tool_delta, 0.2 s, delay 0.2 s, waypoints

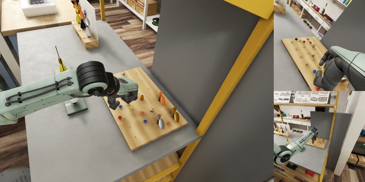R -31 522 441, 1 100 2, 63 -2 77, 9, tips 22 36 128, 24 77 130, 8 52 89, -13 48 80. Base. Camera 570, 4 72 70, 100 -6 0

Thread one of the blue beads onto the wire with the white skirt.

R502500505500499500499t500501500i500500500m500500500r500500500 B500500499
